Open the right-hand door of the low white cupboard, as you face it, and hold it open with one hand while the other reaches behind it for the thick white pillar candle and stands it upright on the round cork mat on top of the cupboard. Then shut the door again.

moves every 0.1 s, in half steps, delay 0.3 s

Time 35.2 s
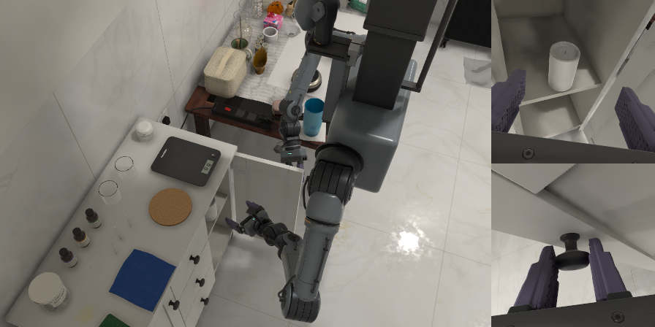C555 R542900504511560421418551527034e563798599 L483892468439545565573500568094e529822357

L458576543484488484500
L458574543484488484500
R497500501 L460568539486488485500
L470556531488490488500
L479538520492494493500
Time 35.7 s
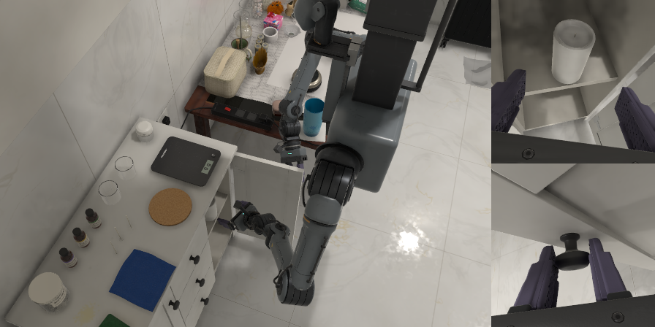C555 R542900504511560421418551527034e563798599 L473910478440559554566500575094e527832372

L488522512496496495500
hold
L498502499
hold
hold
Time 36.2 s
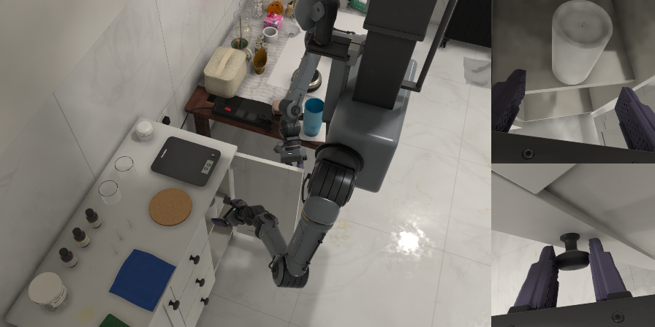C555 R542900504511560421418551527034e563798599 L467921484442568545561500579094e524839387

L483506513
L466514526
L448520541
L439526548
L444524544
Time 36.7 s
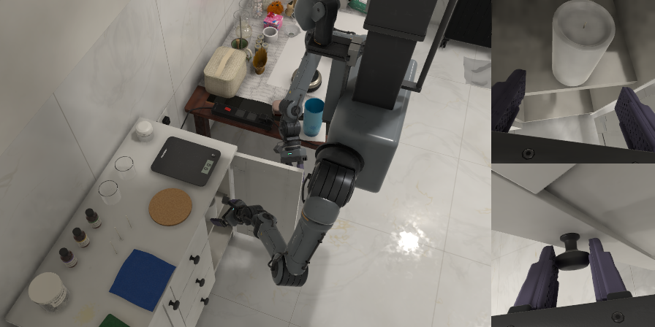C555 R542900504511560421418551527034e563798599 L465923486442568545561500579094e524839388

L456520535
L467516525
L473512521
L484506511
hold
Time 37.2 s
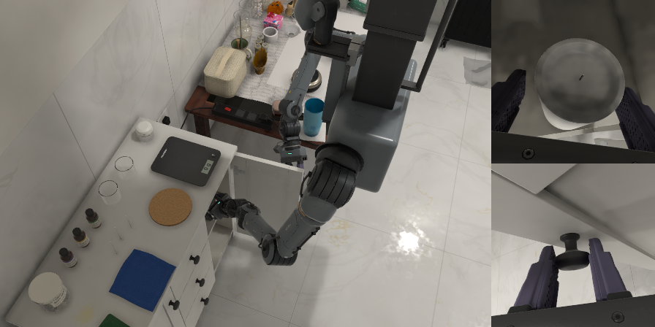C555 R542900504511560421418551527034e563798599 L451929497442568545561500579094e517840405

hold
L498500499500500500460
L497500501500500500460
L499498502500500500460
L499498502
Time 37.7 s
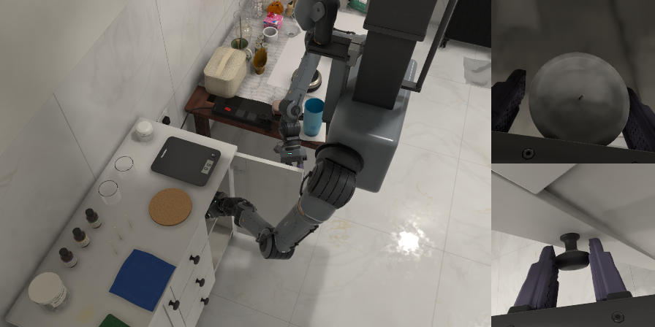C555 R542900504511560421418551527034e563798599 L448930498442568545561500579094e516840410

hold
L497500501500500500460
L498500499500500500460
L498500499500500500490
L498498499500500500490
L498488499500500500490
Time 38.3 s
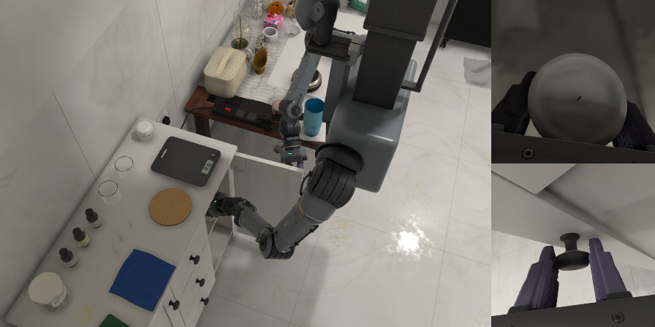C555 R542900504511560421418551527034e563798599 L448930499442568545561500579070e516840410

L499476502
L498472503
L497474501
L497482501
hold
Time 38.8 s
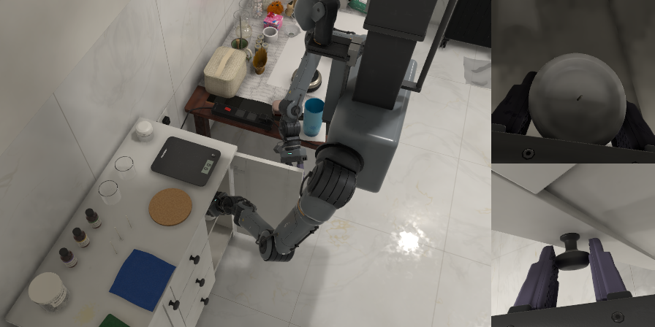C555 R542900504511560421418551527034e563798599 L449926498442568545561500579069e515839407

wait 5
L499498502
hold
hold
hold
L514496488500496500500
L531494472500492500500e529506471
L552496452500486500500
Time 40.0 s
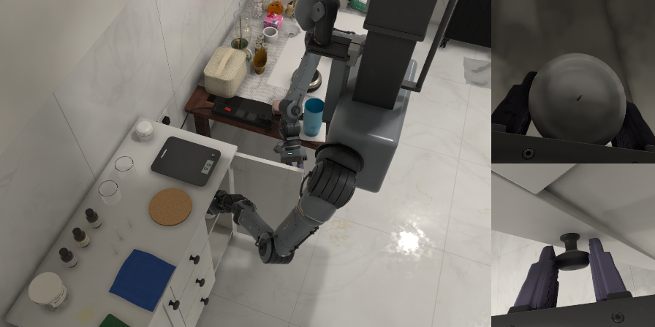C555 R542900504511560421418551527034e563798599 L448924499442568545561500579069e515839406

L566492439500482500500
L573490432500482500500
L574486430500482500500
L568474429500486500500
L556458429
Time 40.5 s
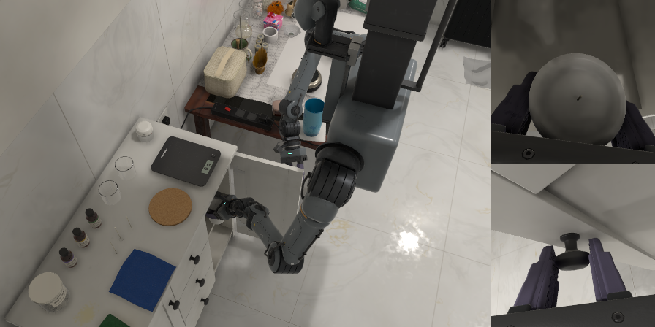C555 R542900504511560421418551527034e563798599 L461923487437568538552500586069e526840393

L533438432499504502500
L513422438499512502500
L495410446502520501500
L485406454502526501500
L480404458500528500500
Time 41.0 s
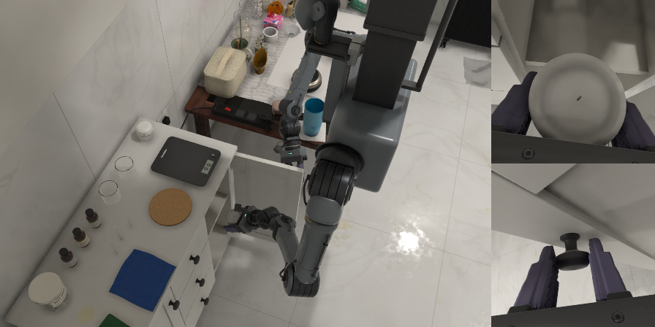C555 R542900504511560421418551527034e563798599 L477914470435569533546500589069e532836377

L480404458500528500500
L479404457501530503500
L479404457501530503500
L482404457500528500500
L482404457500528500500
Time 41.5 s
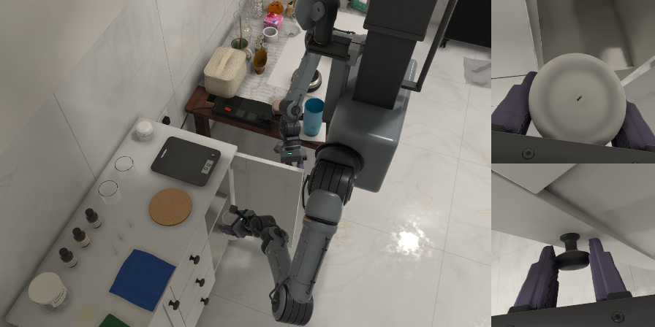C555 R542900504511560421418551527034e563798599 L474889456444568547565500576069e521813351

L483404455500528500500
L483404455500528500500
L479404457500528500500
L474404461500528500500
L461408472500526500500
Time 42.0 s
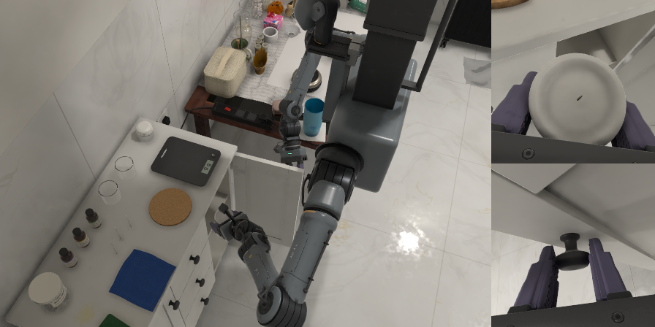C555 R542900504511560421418551527034e563798599 L470861443460568562584500554069e512769336

L443416490500522500500
L425436516502516501500
L412458539501508503500
L409478556
L410492563500496500500
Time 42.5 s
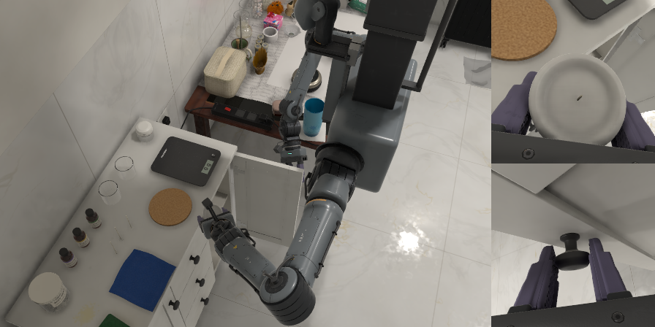C555 R542900504511560421418551527034e563798599 L462839436475568569594500534069e514748336

L410498565500494500500
L415500566
L426510558500496500500
L439520548
L460528528
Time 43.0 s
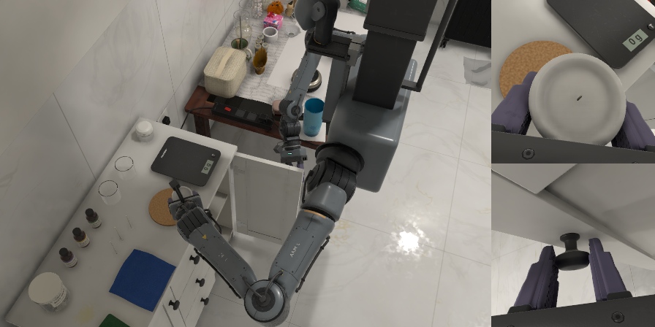C555 R542900504511560421418551527034e563798599 L438834450476568569595500532069e503783344

L481528512499498502500
L495518501
L498506499
hold
hold
